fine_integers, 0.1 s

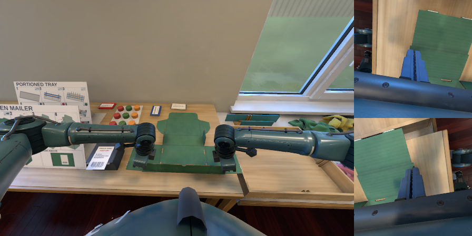R 388 -181 66, 1 -27 -96, -100 -3 0, 2. L 377 182 64, 0 25 -97, 100 -1 0, 2. Base. Camera 112 7 575, 75 6 -66, 8 -100 0
38800,-18141,6567,21110,-20462,2878,181,37685,18150,6361,-21014,-20760,-2644,182,0,0,0

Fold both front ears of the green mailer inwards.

40636,-17869,6268,23564,-17890,3068,39,39616,17820,6161,-23500,-18217,-2954,0,10,-2,0
